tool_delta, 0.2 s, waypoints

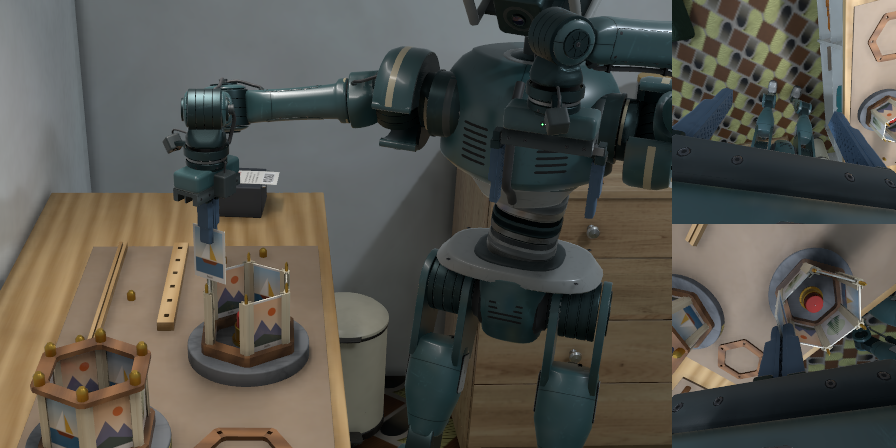R -188 684 1432, 0 100 0, 51 0 86, 1. L 272 495 1159, 0 100 0, -93 0 38, 110. Base. Camera 934, 1 42 91, 100 -2 0

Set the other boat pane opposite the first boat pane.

R469495503500500494499 L500500500 B500500500
